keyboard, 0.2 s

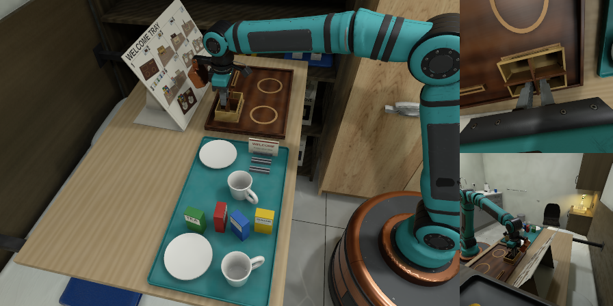R -43 673 851, 0 100 0, -21 0 -98, 15. Camera 727, -3 74 67, 100 4 0

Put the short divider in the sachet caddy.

> x1
